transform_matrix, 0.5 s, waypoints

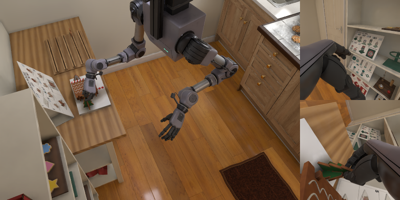R 493 -234 108, 57 -13 -81, 24 97 1, 6, tips 15 37 124, 21 58 125, 5 58 125, -12 42 56, -28 40 51. L 297 301 244, 63 -29 -72, -63 -74 -25, 96, tips 15 12 123, 26 -105 124, 5 -106 125, -16 -106 122, -40 -102 103. Base. Camera 746 792 1425, -35 -47 -81, -79 61 -1
right matrix: -0.784 0.242 0.572 0.493 0.204 0.970 -0.132 -0.234 -0.587 0.013 -0.809 0.108; gripper: 0.006; thumb: 0.015 0.037 0.124; index: 0.021 0.058 0.125; middle: 0.005 0.058 0.125; ring: -0.012 0.042 0.056; little: -0.028 0.040 0.051
left matrix: 0.458 -0.628 0.629 0.297 -0.614 -0.735 -0.288 0.301 0.643 -0.254 -0.722 0.244; gripper: 0.096; thumb: 0.015 0.012 0.123; index: 0.026 -0.105 0.124; middle: 0.005 -0.106 0.125; ring: -0.016 -0.106 0.122; little: -0.040 -0.102 0.103
base: 0.000 0.000 0.000

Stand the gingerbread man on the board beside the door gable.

right matrix: -0.784 0.242 0.572 0.493 0.204 0.970 -0.132 -0.234 -0.587 0.013 -0.810 0.108; gripper: 0.020; thumb: 0.015 0.029 0.124; index: 0.022 0.064 0.125; middle: 0.005 0.064 0.125; ring: -0.012 0.040 0.065; little: -0.027 0.038 0.058
left matrix: 0.458 -0.628 0.629 0.297 -0.614 -0.735 -0.288 0.300 0.643 -0.254 -0.722 0.244
